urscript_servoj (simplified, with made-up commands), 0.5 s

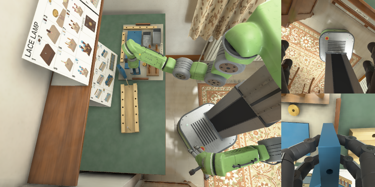R joints 50 3 55 48 132 133 17, 410 -566 128, 0 -1 -100, 44 90 -1, 15, tips 18 -15 146, 18 17 146, -18 16 146, -18 -15 146. L joints -16 -57 97 79 106 164 -148, 373 117 221, 0 0 -100, 0 -100 0, 126, tips 18 74 147, 18 -74 147, -18 -74 147, -18 74 147. Torso joints 792. Base. Camera 559 -8 1213, -9 -33 -94, -88 46 -8
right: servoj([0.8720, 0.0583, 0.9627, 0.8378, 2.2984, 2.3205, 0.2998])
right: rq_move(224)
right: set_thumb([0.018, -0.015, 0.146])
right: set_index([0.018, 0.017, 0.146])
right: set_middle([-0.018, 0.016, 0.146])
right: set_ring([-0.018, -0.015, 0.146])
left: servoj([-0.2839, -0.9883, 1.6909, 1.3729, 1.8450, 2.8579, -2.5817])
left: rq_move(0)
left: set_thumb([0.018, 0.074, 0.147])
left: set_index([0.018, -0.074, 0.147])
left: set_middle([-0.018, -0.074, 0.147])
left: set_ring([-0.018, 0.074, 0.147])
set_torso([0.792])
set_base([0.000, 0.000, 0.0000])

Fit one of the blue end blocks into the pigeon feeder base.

right: servoj([0.5774, -0.0736, 1.2441, 0.8284, 2.0442, 2.6471, 0.3282])
right: rq_move(253)
right: set_thumb([0.018, 0.010, 0.133])
right: set_index([0.018, -0.020, 0.126])
right: set_middle([-0.018, -0.019, 0.126])
right: set_ring([-0.018, 0.019, 0.127])
left: servoj([-0.2851, -0.9880, 1.6903, 1.3735, 1.8448, 2.8582, -2.5807])
